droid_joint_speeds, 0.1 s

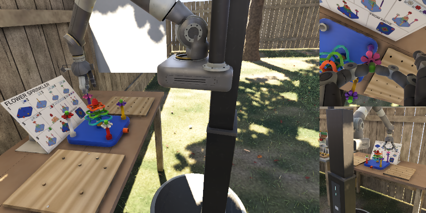R joints -21 48 -26 95 12 49 31, 651 10 187, 2 -4 -100, 50 -87 4, 11, tips 0 -20 157, 30 98 176, 0 14 159, -30 98 175. Torso joints 920. Base. Camera -104 833 559, 32 -84 -43, -94 -33 -5

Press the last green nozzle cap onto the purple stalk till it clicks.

[0.00, 0.00, 0.00, 0.00, 0.00, 0.00, 0.00, 1.00, 0.000, 0.000, 0.000, 0.000, 0.000, 0.000, 0.000, 0.000, 0.000, 0.000, 0.000, 0.000, 0.000, 0.000, 0.000, 0.00]
